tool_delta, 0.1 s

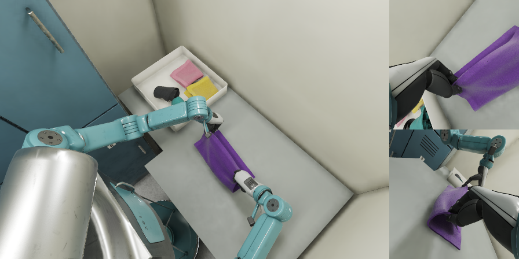R 106 889 194, -17 95 25, -53 -30 79, 0, tips 15 37 125, 22 48 125, 4 46 125. L 5 859 392, -26 95 -18, -78 -31 -54, 0, tips 15 -35 125, 22 -48 125, 6 -46 125. Base. Camera 1744, -6 90 43, 100 7 0

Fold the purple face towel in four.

R496497504499500501500t503530486i497481490m500491494 L501487505498499501500t504469486i497519490m499509494
